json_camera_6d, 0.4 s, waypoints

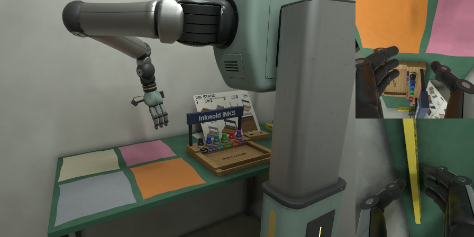R 662 50 1409, 16 94 31, -90 26 -35, 31, tips 0 -25 145, 23 24 147, 0 24 147, -23 24 147. L -89 16 1014, 19 93 33, -41 -22 88, 54, tips 0 37 145, 23 -35 147, 0 -35 146, -23 -35 146. Base. Camera 490, -3 -96 -26
{"right": {"position": [0.662, 0.050, 1.409], "rotation": [0.412, 0.219, -0.885, -0.898, 0.264, -0.352], "gripper": 0.031, "thumb": [0.000, -0.025, 0.145], "index": [0.023, 0.024, 0.147], "middle": [0.000, 0.024, 0.147], "ring": [-0.023, 0.024, 0.147]}, "left": {"position": [-0.089, 0.016, 1.014], "rotation": [-0.890, 0.303, -0.340, -0.413, -0.225, 0.882], "gripper": 0.054, "thumb": [0.000, 0.037, 0.145], "index": [0.023, -0.035, 0.147], "middle": [0.000, -0.035, 0.146], "ring": [-0.023, -0.035, 0.146]}, "base": [0.000, 0.000, 0.000]}

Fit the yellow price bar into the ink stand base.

{"right": {"position": [0.664, 0.067, 1.414], "rotation": [0.412, 0.223, -0.883, -0.897, 0.268, -0.351], "gripper": 0.032, "thumb": [0.000, -0.026, 0.145], "index": [0.023, 0.024, 0.147], "middle": [0.000, 0.024, 0.147], "ring": [-0.023, 0.024, 0.147]}, "left": {"position": [-0.089, 0.016, 1.014], "rotation": [-0.890, 0.303, -0.340, -0.413, -0.225, 0.882], "gripper": 0.054, "thumb": [0.000, 0.037, 0.145], "index": [0.023, -0.035, 0.146], "middle": [0.000, -0.035, 0.146], "ring": [-0.023, -0.035, 0.146]}, "base": [0.000, 0.000, 0.000]}
